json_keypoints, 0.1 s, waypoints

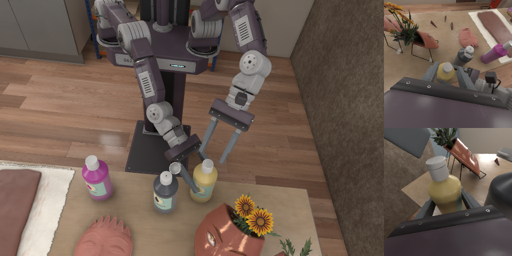R 653 225 85, 64 62 -44, 70 -72 0, 71. L 635 231 218, 56 -31 -77, -48 -88 0, 54. Camera 1074 141 836, -65 3 -76, -6 99 9
{"right": {"points": [575.9, 149.8, 138.0, 621.6, 257.3, 85.0, 684.7, 192.2, 84.8]}, "left": {"points": [567.7, 267.7, 309.9, 617.8, 198.6, 217.8, 653.0, 263.3, 217.9]}}

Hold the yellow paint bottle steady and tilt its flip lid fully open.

{"right": {"points": [574.6, 150.1, 139.0, 624.0, 254.2, 86.7, 680.1, 196.5, 86.6]}, "left": {"points": [566.6, 267.6, 310.3, 616.7, 198.5, 218.2, 651.9, 263.2, 218.3]}}
